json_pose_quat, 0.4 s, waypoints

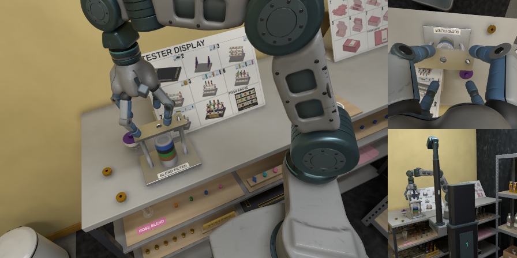R 411 280 203, 0 1 -100, 51 86 1, 92, tips 0 -56 158, 55 0 157, 0 55 157, -55 0 157. Base. Camera -35 208 553, 72 -7 -69, -20 -97 -11
{"arm": {"position": [0.411, 0.280, 0.203], "rotation": [0.000, -0.265, -0.964, -0.003], "gripper": 0.092, "thumb": [0.000, -0.056, 0.158], "index": [0.055, 0.000, 0.157], "middle": [0.000, 0.055, 0.157], "ring": [-0.055, 0.000, 0.157]}, "base": [0.000, 0.000, 0.000]}

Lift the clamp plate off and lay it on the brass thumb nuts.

{"arm": {"position": [0.410, 0.257, 0.203], "rotation": [0.001, -0.300, -0.954, -0.003], "thumb": [0.000, -0.056, 0.157]}}
